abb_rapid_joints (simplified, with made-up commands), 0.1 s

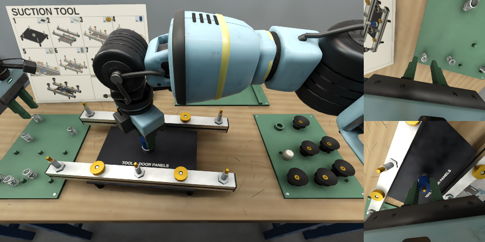R joints 125 0 -92 90 -83 88 137, 431 85 938, 0 0 -100, -74 -67 0, 26. L joints 116 61 -85 79 88 -92 -68, 558 464 910, 0 0 -100, -100 -7 0, 33. Torso joints 383. Base. Head 0 50. Camera 200 0 1281, 65 0 -76, 0 -100 0
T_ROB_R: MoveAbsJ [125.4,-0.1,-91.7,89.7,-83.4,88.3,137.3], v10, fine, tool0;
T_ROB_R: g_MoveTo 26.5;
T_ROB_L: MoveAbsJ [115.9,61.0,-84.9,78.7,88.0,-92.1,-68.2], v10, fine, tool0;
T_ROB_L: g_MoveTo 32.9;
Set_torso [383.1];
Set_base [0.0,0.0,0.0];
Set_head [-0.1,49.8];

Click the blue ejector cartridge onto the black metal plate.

T_ROB_R: MoveAbsJ [124.1,-0.3,-92.9,89.5,-84.7,87.2,137.2], v60, fine, tool0;
T_ROB_R: g_MoveTo 0.0;
T_ROB_L: MoveAbsJ [115.8,60.7,-85.0,78.2,88.0,-92.1,-68.5], v20, fine, tool0;
